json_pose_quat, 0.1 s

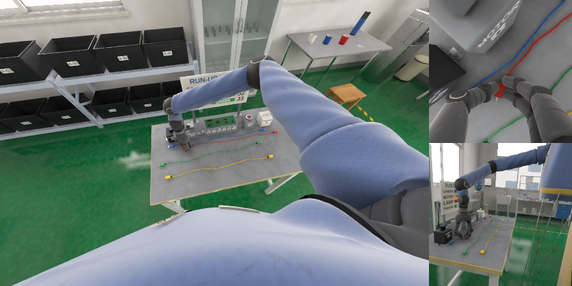R 648 152 25, -1 0 -100, -65 -76 1, 7, tips 0 -15 176, 15 12 177, -15 16 178. Camera 127 -8 883, 53 -5 -85, -9 -100 0
{"arm": {"position": [0.648, 0.152, 0.025], "rotation": [0.002, 0.937, -0.349, -0.003], "gripper": 0.007, "thumb": [0.000, -0.015, 0.176], "index": [0.015, 0.012, 0.177], "middle": [-0.015, 0.016, 0.178]}}

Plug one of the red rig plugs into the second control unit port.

{"arm": {"position": [0.648, 0.152, 0.024], "rotation": [0.001, 0.937, -0.349, -0.003], "gripper": 0.000, "thumb": [0.000, -0.006, 0.172], "index": [0.015, 0.007, 0.175], "middle": [-0.015, 0.007, 0.175]}}
